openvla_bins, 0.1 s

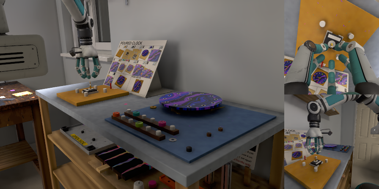R -265 -98 1196, 4 97 24, -11 -24 97, 38, tips 0 -27 147, 25 -8 146, 16 22 147, -16 22 147, -25 -8 147. Base. Camera 295, -4 -97 -24

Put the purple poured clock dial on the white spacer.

128 128 128 128 128 128 60 128 128 128 128 128 128 128 128 128 128 128 128 128 128 128 127 128 128
